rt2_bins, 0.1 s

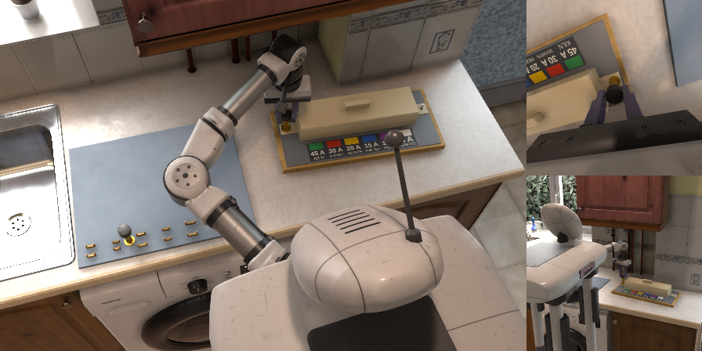R 755 -105 97, 0 -1 -100, 25 97 -1, 28. Base. Camera -58 200 1252, 49 -14 -86, -30 -95 -1

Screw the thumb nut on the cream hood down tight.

0 128 128 128 128 128 172 155 128 128 128
